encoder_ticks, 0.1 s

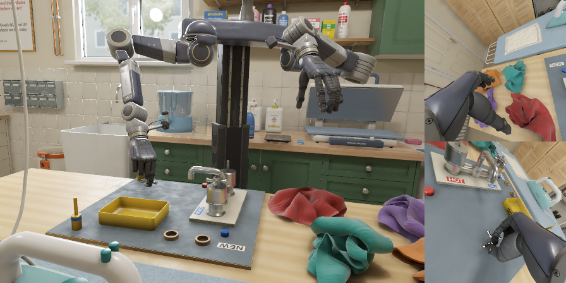R joints 100 91 -147 100 33 4 39, 297 -428 48, 0 0 -100, 98 20 0, 8, tips 16 30 124, 16 61 126, 7 45 63, -11 42 56, -22 41 51. L joints 10 82 -73 86 45 -94 67, 546 -16 309, 0 0 -100, -100 0 0, 96, tips 15 12 123, 21 -106 124, 4 -106 125, -13 -107 122, -28 -104 102. Torso joints 719. Base. Camera 1223 -491 352, -94 28 -18, 28 96 3
3186,3085,378,3190,2429,2089,2493,8,16,30,124,16,61,126,7,45,63,-11,42,56,-22,41,51,2163,2976,1220,3031,2558,982,2813,96,15,12,123,21,-106,124,4,-106,125,-13,-107,122,-28,-104,102,719,0,0,2048

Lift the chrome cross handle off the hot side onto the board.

3199,3056,383,3159,2195,2098,2703,0,18,48,119,18,44,119,7,45,63,-11,43,56,-21,41,51,2162,2977,1220,3030,2558,982,2813,96,15,12,123,21,-106,124,4,-106,125,-13,-107,122,-28,-104,102,719,0,0,2048
